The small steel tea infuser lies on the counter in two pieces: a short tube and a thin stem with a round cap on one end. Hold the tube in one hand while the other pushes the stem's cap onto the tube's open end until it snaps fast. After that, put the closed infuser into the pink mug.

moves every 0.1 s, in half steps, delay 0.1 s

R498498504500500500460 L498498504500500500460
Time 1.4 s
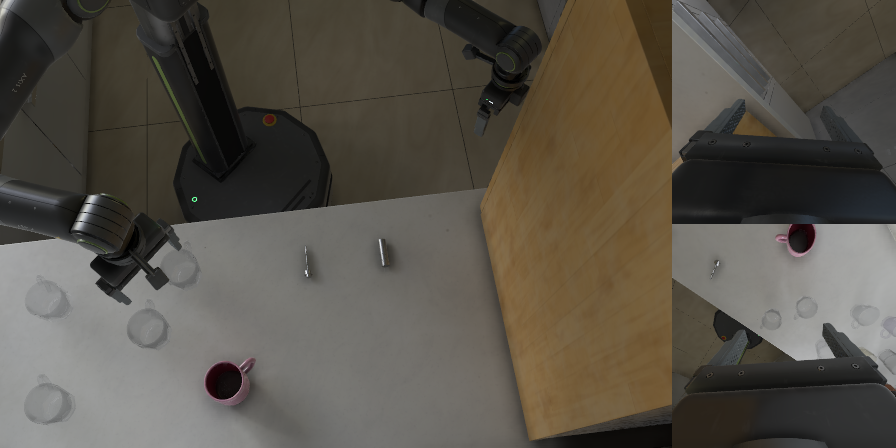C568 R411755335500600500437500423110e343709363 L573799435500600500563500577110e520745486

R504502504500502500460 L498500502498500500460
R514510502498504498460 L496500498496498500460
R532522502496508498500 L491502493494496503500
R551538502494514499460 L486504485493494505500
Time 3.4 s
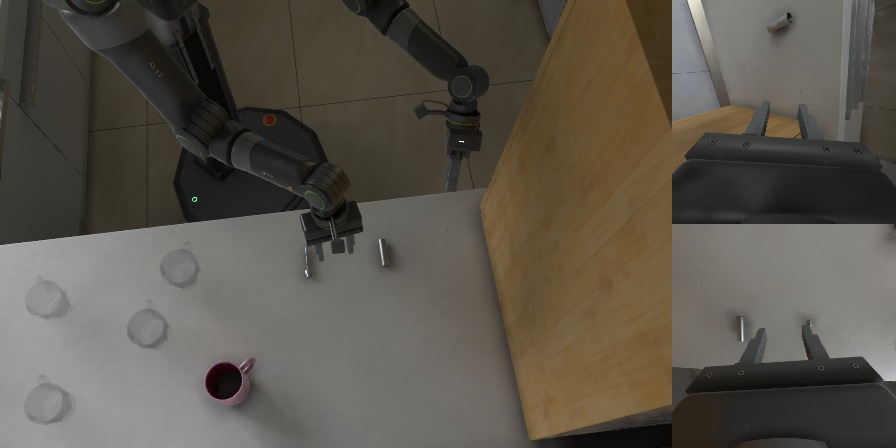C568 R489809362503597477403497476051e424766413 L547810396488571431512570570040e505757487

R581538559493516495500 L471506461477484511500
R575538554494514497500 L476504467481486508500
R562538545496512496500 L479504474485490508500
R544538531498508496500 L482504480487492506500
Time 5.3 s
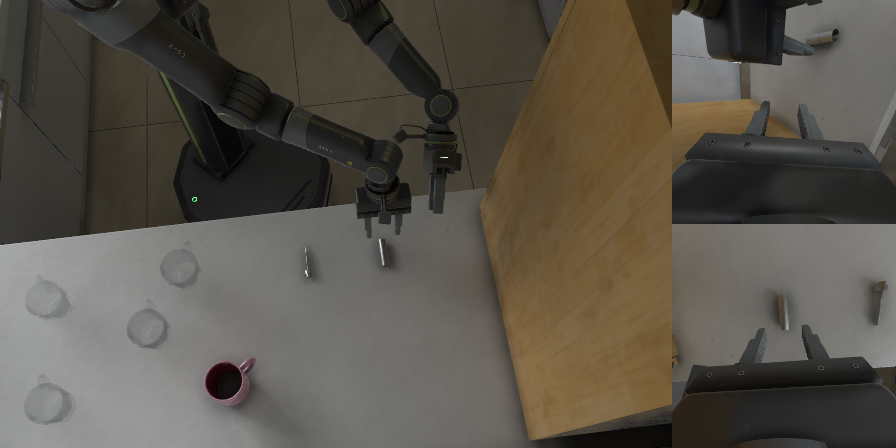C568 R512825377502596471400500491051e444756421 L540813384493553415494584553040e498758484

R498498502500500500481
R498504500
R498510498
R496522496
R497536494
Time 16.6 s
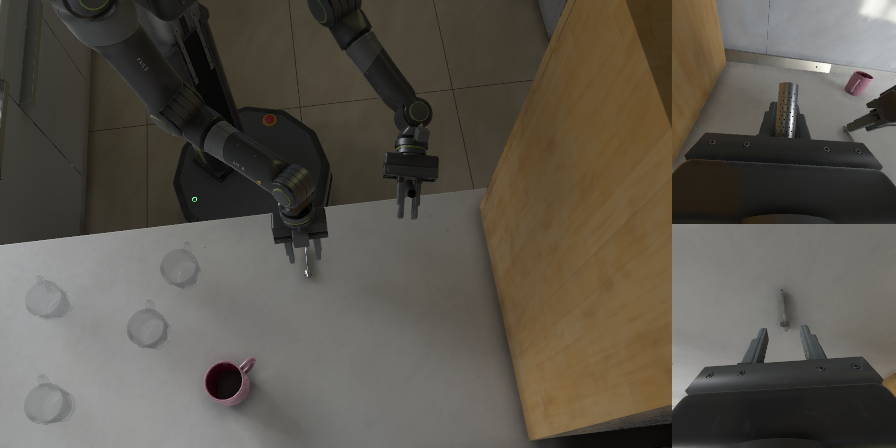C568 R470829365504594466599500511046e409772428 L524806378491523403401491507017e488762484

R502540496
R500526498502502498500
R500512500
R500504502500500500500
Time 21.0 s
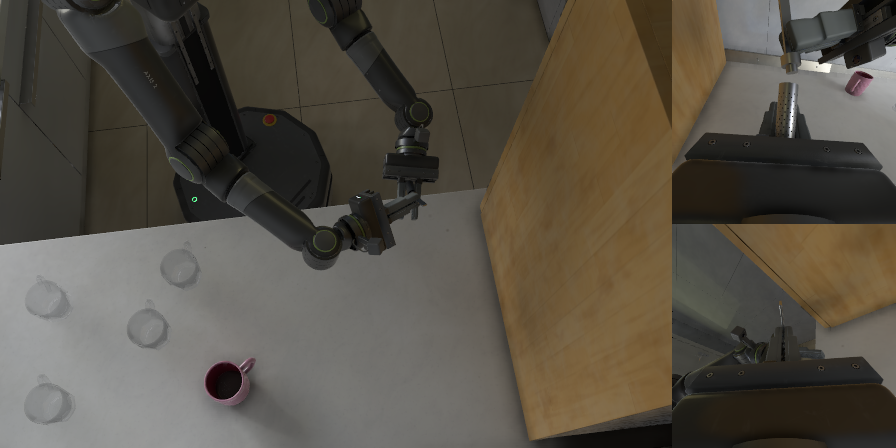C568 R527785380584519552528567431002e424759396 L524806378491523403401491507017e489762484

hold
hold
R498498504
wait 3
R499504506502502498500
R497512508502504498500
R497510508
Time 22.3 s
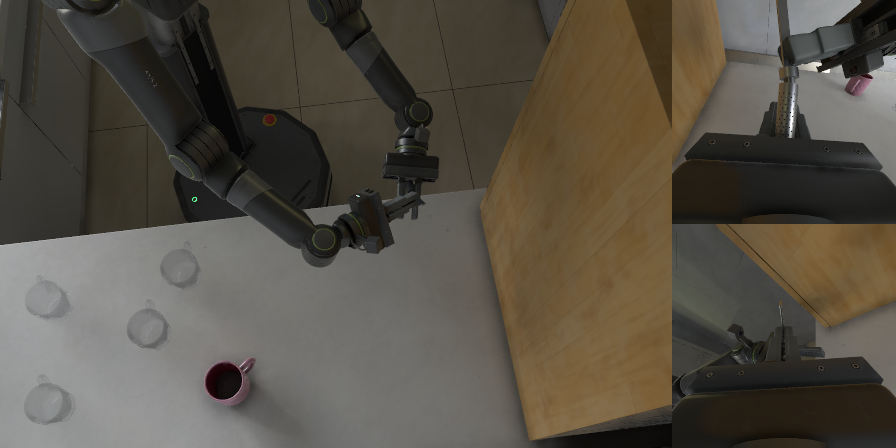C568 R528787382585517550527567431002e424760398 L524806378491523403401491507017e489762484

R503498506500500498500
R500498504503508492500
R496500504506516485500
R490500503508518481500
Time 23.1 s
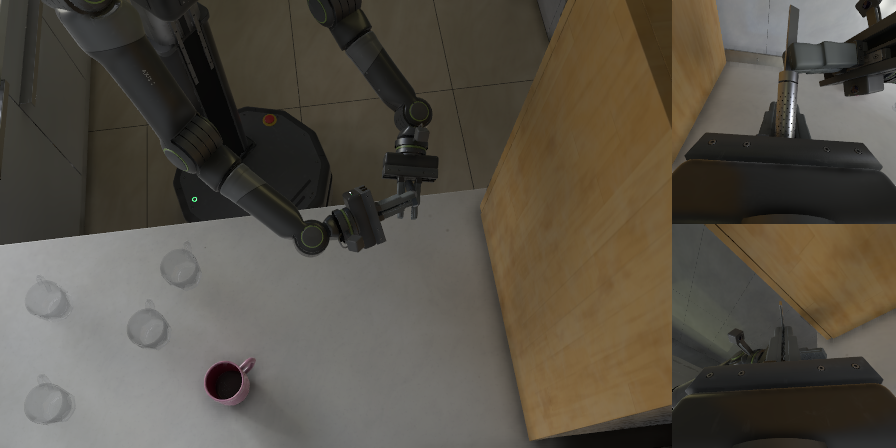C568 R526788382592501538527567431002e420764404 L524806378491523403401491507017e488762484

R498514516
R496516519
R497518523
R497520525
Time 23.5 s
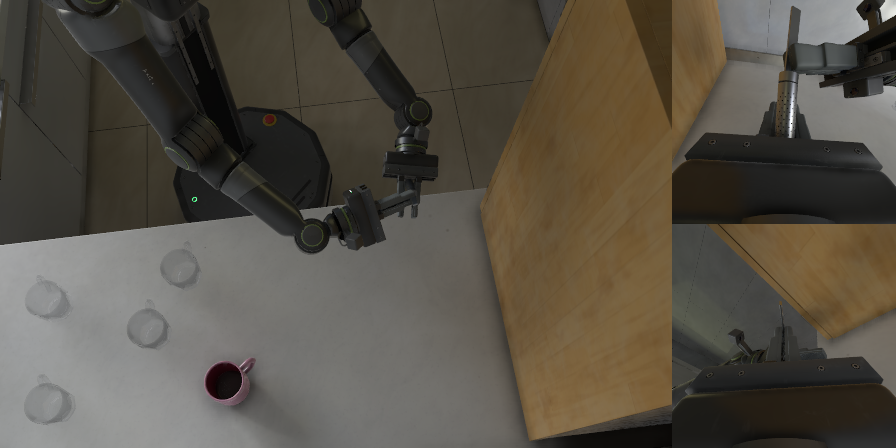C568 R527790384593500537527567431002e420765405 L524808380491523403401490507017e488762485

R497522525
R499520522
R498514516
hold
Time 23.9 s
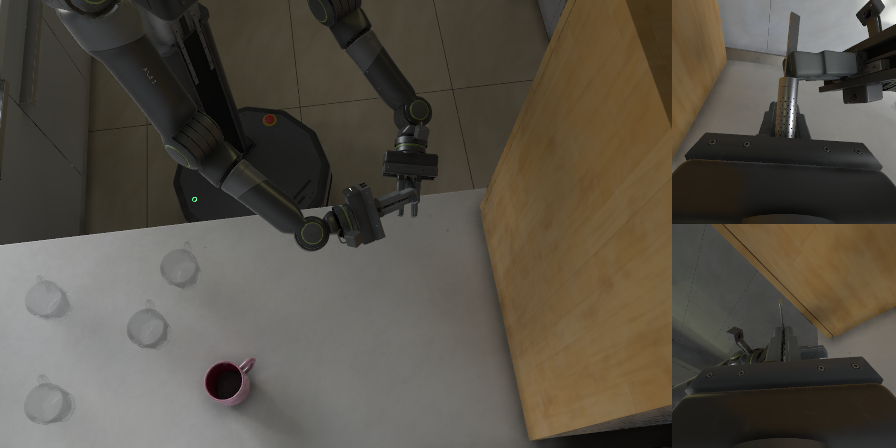C568 R527791385593500537527567431002e420765406 L524808380491522403401490507017e488763485

hold
R497504506
R498498500
R498498500
R498502504
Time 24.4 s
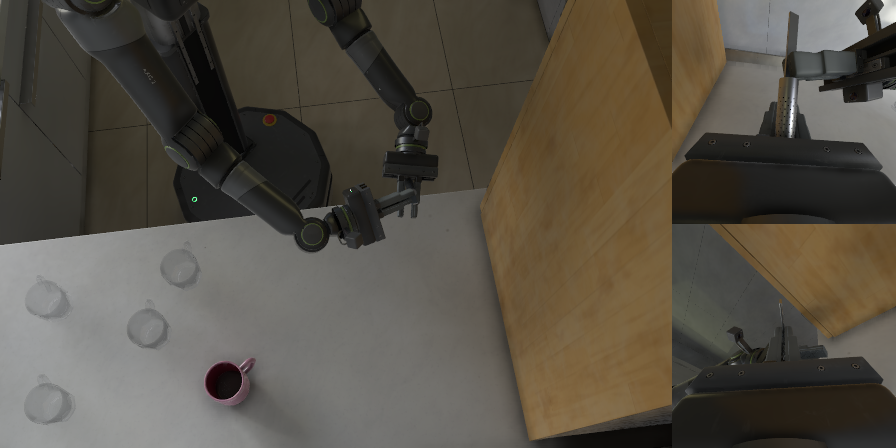C568 R527790384593501538527567431002e420765405 L524807379491523403401491507017e488762485

hold
hold
R498500504
R498496500
R498492496
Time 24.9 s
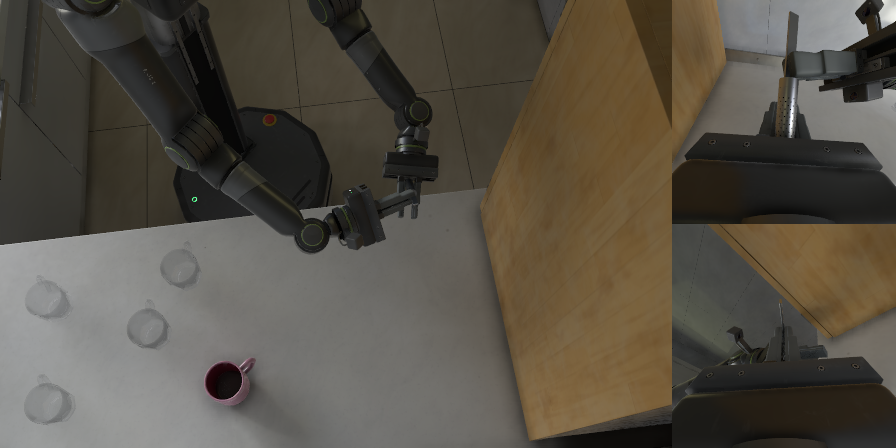C568 R527790384593501538527567431002e420765405 L524806379491523403401490507017e488762485

R500492496
R500492498
R498494500
hold
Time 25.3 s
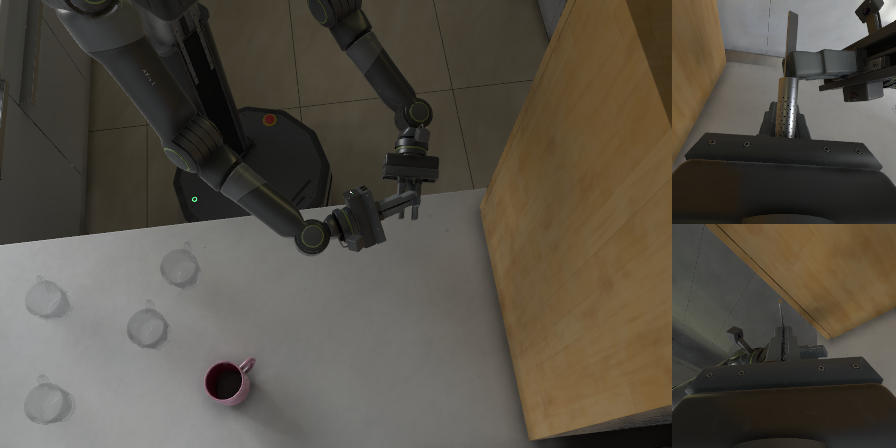C568 R527789383592502538527568431002e420765404 L524806378491523403401490507017e489762484

hold
L499500506500500500523
hold
hold
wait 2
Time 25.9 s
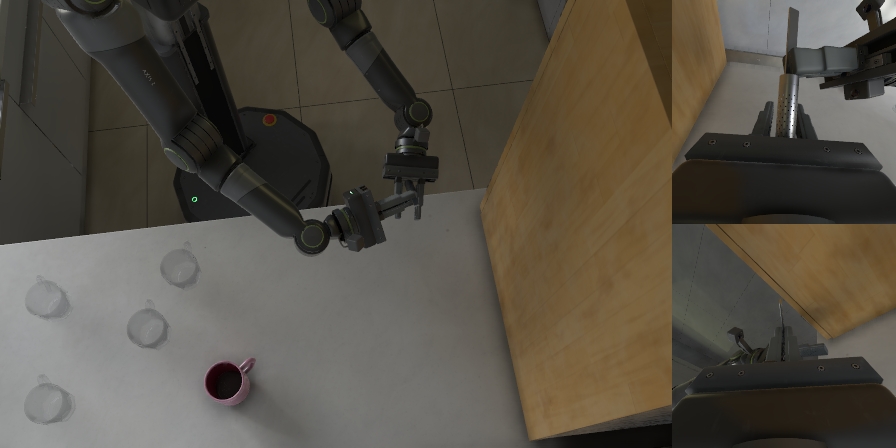C568 R527789383592502538527567431002e420765404 L524806378491523403401490507036e488762484

hold
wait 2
R498496498
R499492490 L498496504
R498484480 L499496508
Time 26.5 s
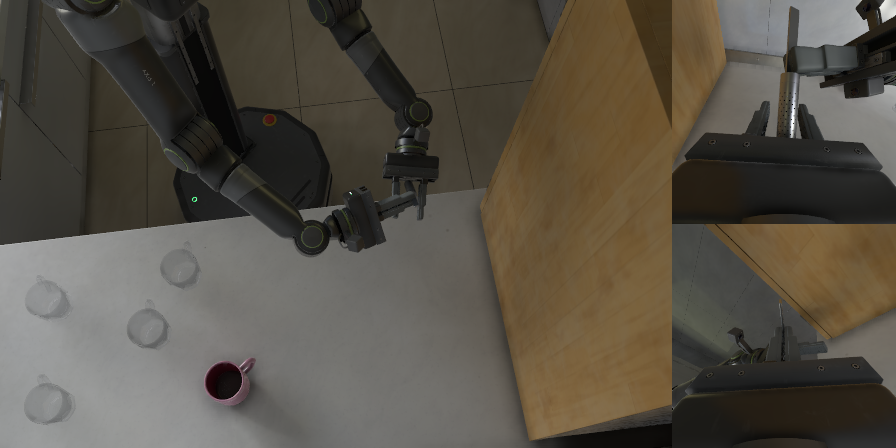C568 R526788382592502538527567431002e420764404 L524806378491523403401491507040e489762484

R497478472 L497496510
R487478461500508504500 L497494512
R474484451499518510500 L499492512
R453492439500532518500 L500494514
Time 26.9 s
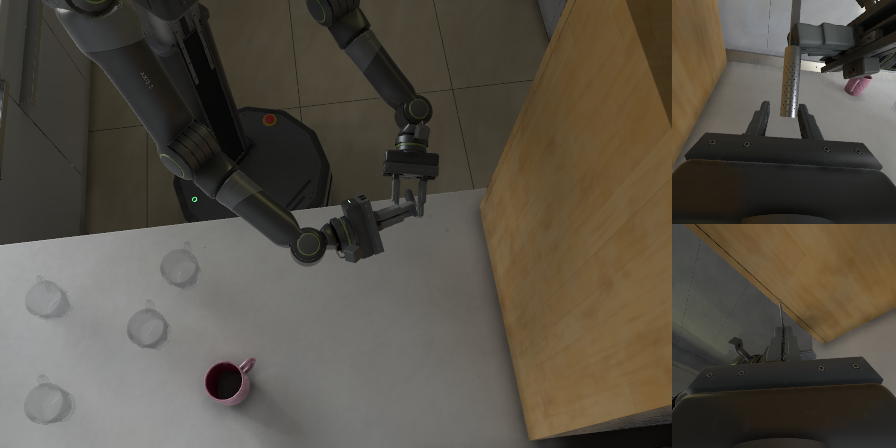C568 R525785374594504534522568430002e419763400 L524806380491523403401491507040e487763486

R435500429501544524500 L498494516
R418506421501554530500 L500492520
R410508418502560532500 L500490520
R411508422501560530500 L500492520
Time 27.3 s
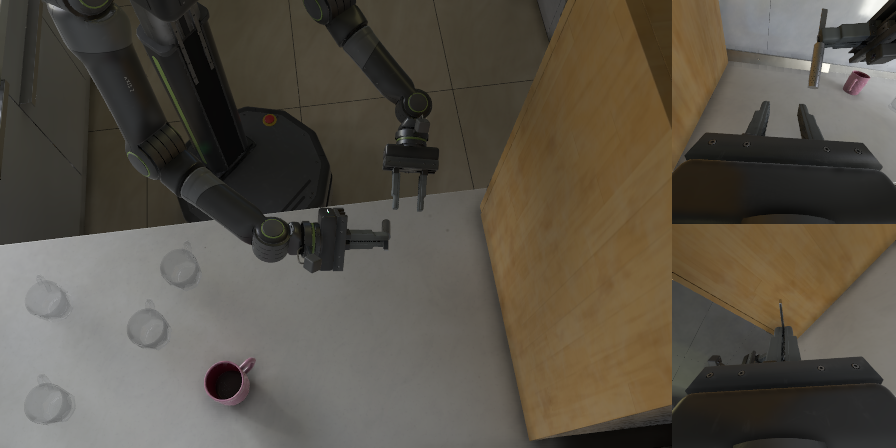C568 R509786357597524500483569430002e402769403 L524804383491523403401491507040e486765489

R413508423499558530500 L502492520
R413508425500556532500 L502492520
R411510424502558532500 L503492522
R405512422502562532500 L501490522
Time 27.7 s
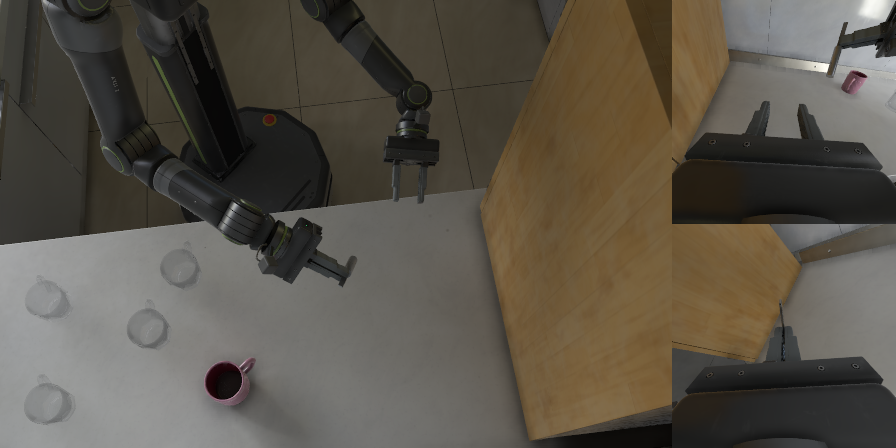C568 R490787340580546461440560447002e389770406 L525803387491523403401491507040e484766492

R396508419502564534500 L501490522
R392508420502564536500 L500490520
R390508422500566536500 L500492518
R389508424500566538500 L502492516
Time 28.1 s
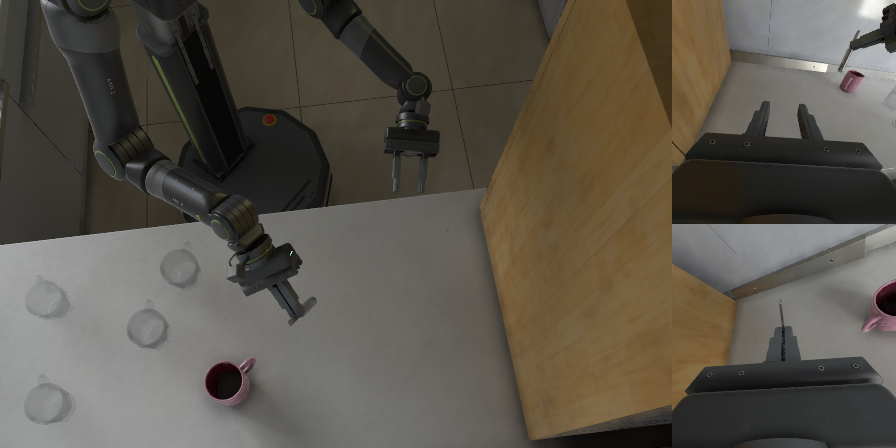C568 R467789322541561432410541483002e386769403 L525801391491523403401491507040e482768496

R389506426502566538500 L502492514
R389506430502564536500 L502492514
R392506436502562536500 L499494512
R405506446504556532500 L499492510
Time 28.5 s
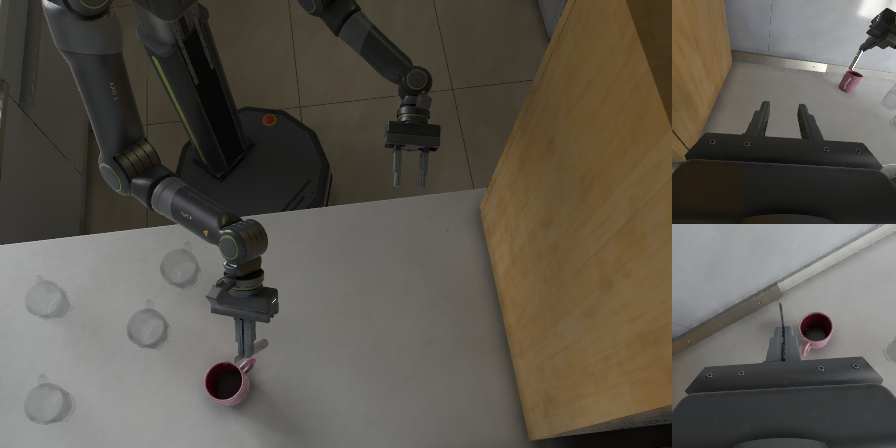C568 R443791305488565425406516529002e391765393 L526800393491523403401491507040e481769498

R427508460503544524500 L499494508
R451510475502530516500 L501496508
R475510491501516510500 L501496506
R490506501 L499496506
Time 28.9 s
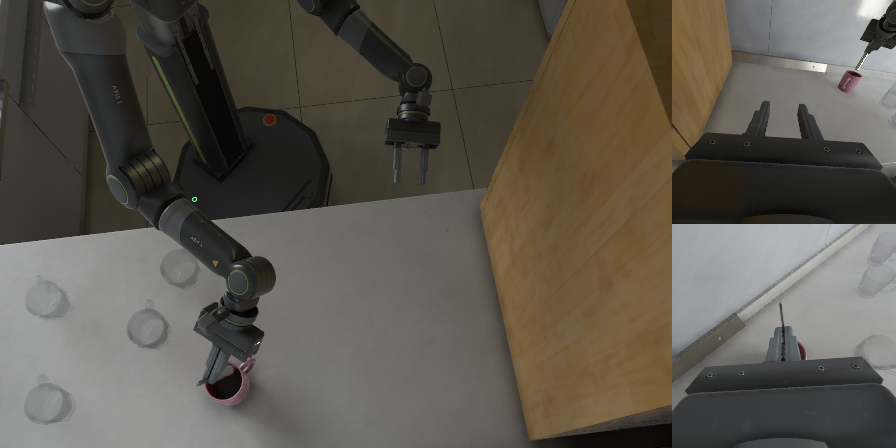C568 R429793296457562434417501555002e398759383 L526800395491523403401491507040e481770499

hold
R498500504
hold
hold
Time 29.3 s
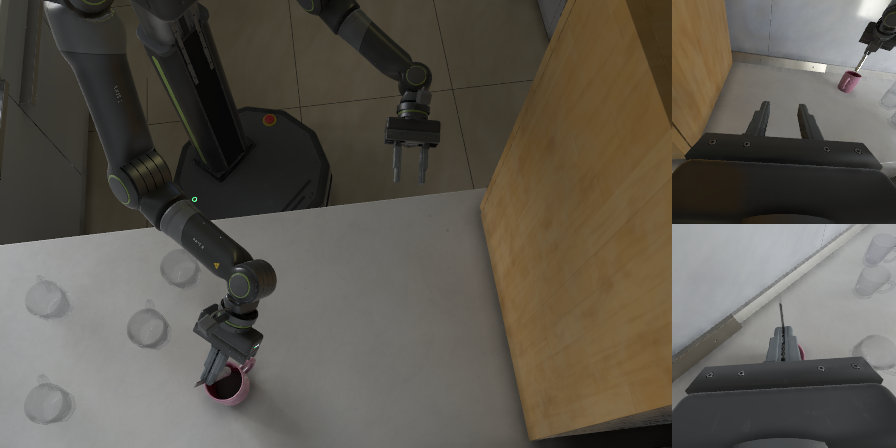C568 R428794296456561434417500556002e399759383 L525799395491523403401491507040e480770500

hold
hold
R500496504
hold
hold
R500498502 L500498502
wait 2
R500508504
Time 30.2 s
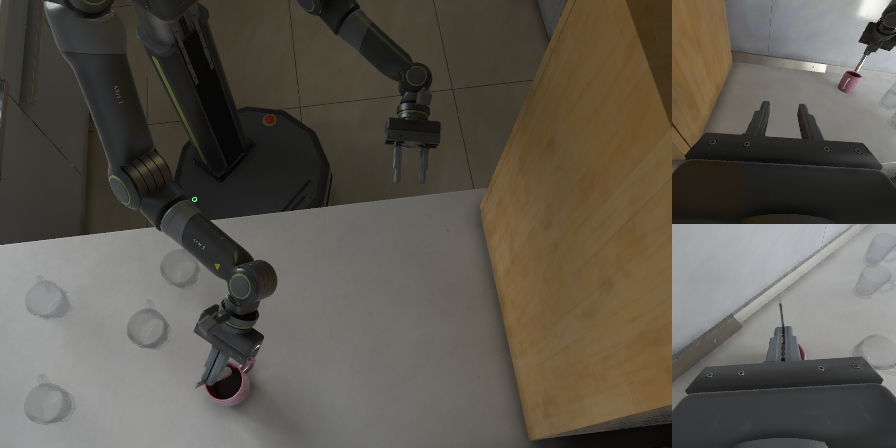C568 R428794296456561435417500556002e399759383 L526799395491523403401491507040e481770499

R498524504
R498546504
R500562504500502500500
R500566504
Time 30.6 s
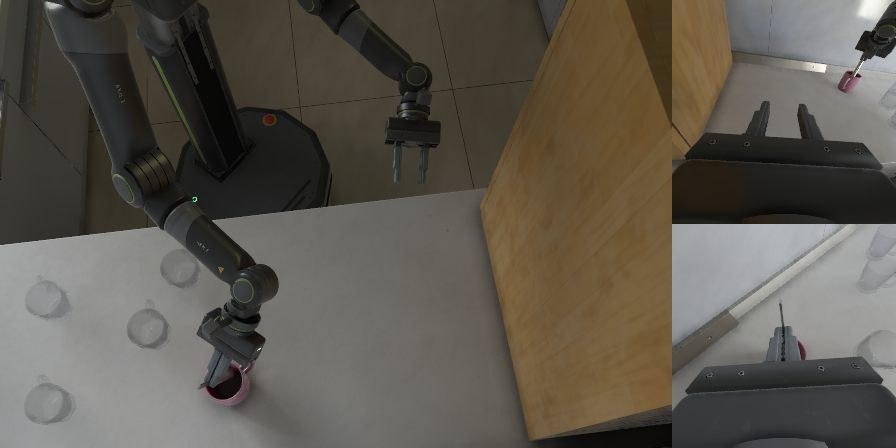C568 R428802296456561435417500556002e401759384 L526799395491523403401491507040e481770499

R500564504500500500500
R501552506
R498536504
R500520504
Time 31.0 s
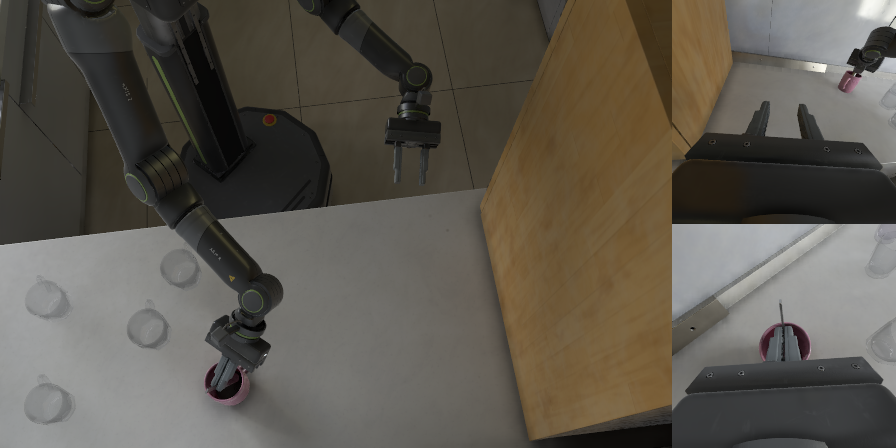C568 R428815296455561435418500557002e406759385 L526799395491523403401491507040e481770499

R500512504
hold
hold
hold
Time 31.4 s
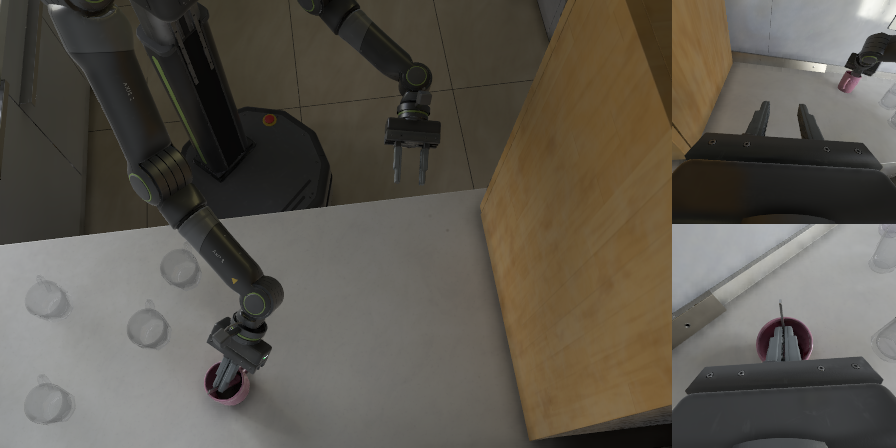C568 R429818296455561435418500557002e408758384 L526799395491523403401491507040e480770499

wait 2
R496496502
hold
R498496504
hold
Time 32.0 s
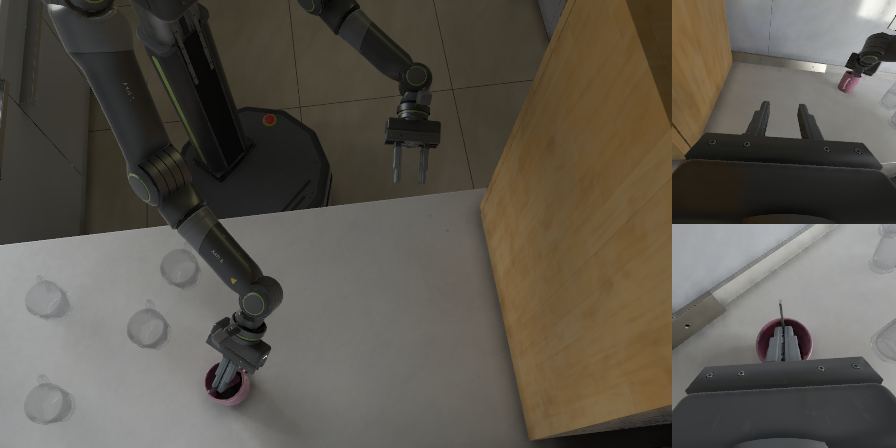C568 R428818296455561435418500557002e408758384 L526799395491523403401491507040e480770499

hold
R498496504500500500512
hold
hold
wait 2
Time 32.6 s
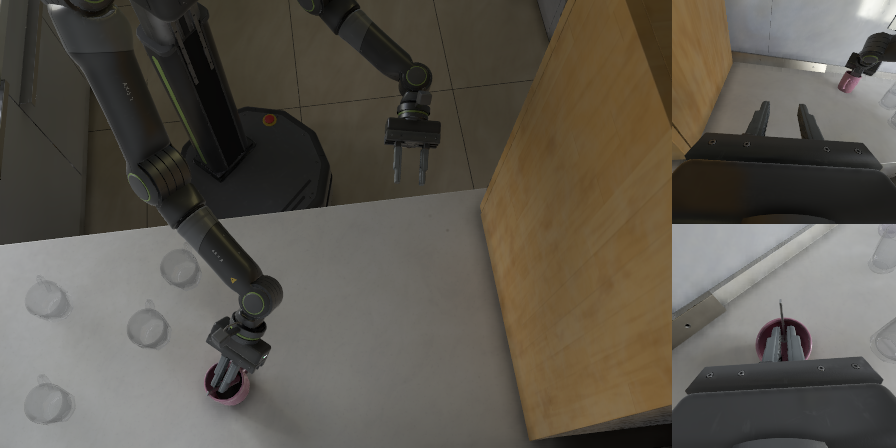C568 R428818296455562435418500557014e408758385 L526799395491523403401491507040e481770499

hold
hold
hold
R503492506
R505486509
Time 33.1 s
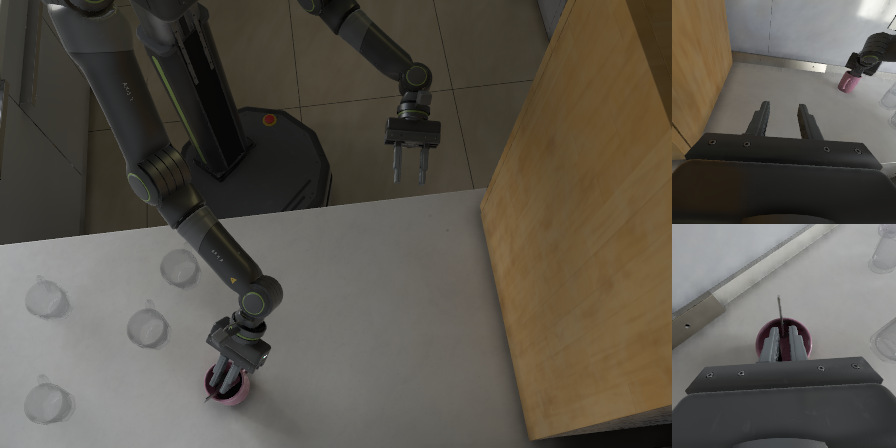C568 R428818296455561435418500557014e408758385 L526799395491523403401491507040e481770499

R510476519
R513462525
R517444528
R520430532
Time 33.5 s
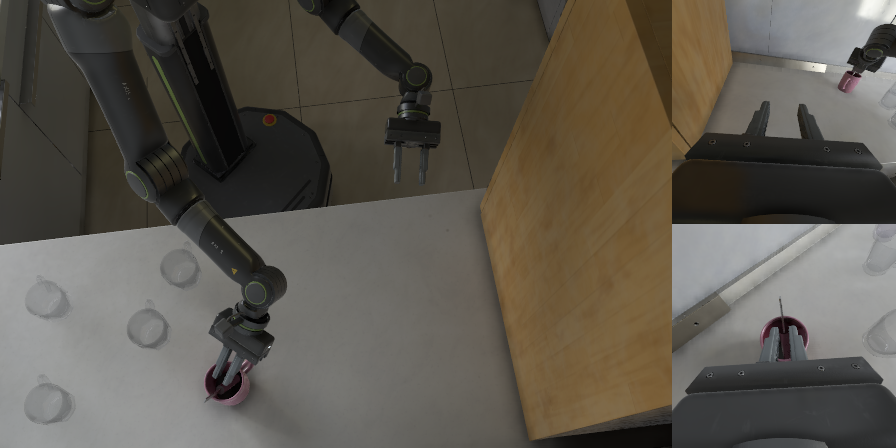C568 R431811300455562435418500557014e406760387 L526799395491523403401491507040e481770499

R520428530
R515434526
R512450519
R507468511
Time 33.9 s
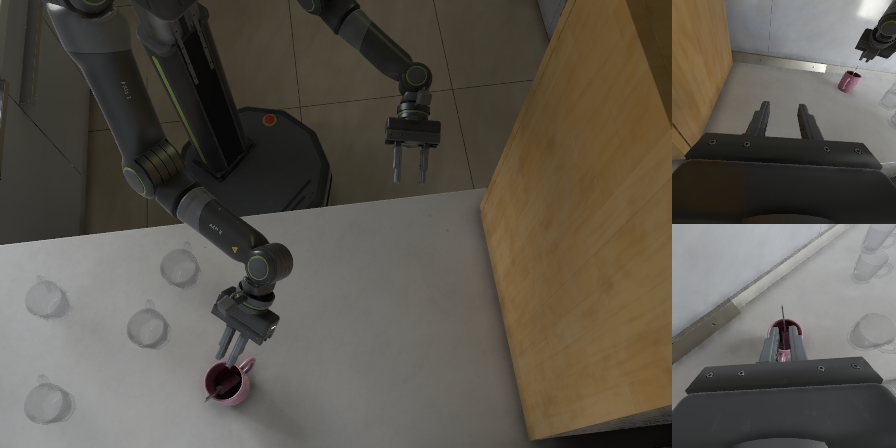C568 R435797306456562435417500556014e404762390 L526799395491523403401491507040e481770499

R503482506
hold
hold
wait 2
R500498504
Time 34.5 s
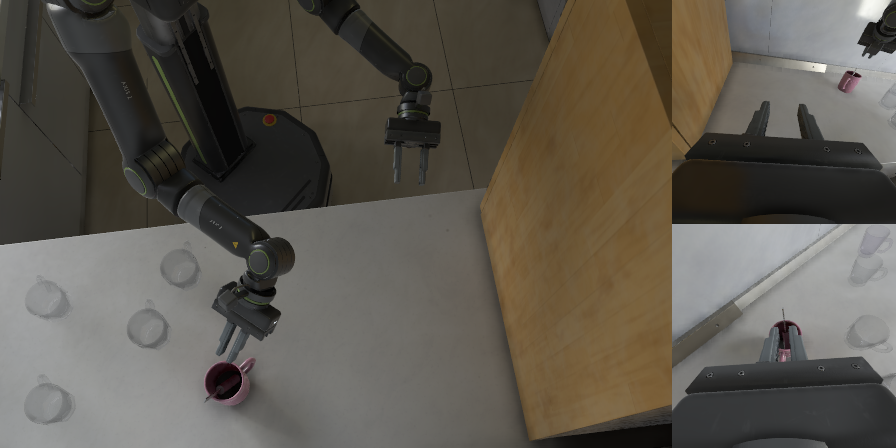C568 R435794307455562435418500557014e404762390 L526799395491523403401491507040e481770499

R502500504
hold
R500498502
hold
hold
